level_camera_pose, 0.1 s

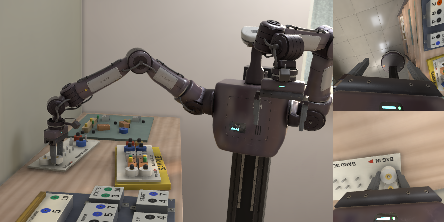R -406 518 1370, 0 100 0, -20 0 -98, 44. L 322 242 986, 0 100 0, -93 0 37, 110. Base. Camera 560, 1 22 98, 100 -5 0
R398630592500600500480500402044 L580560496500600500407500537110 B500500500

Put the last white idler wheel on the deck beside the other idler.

R399632593500600500480500402054 L581561496500600500407500537110
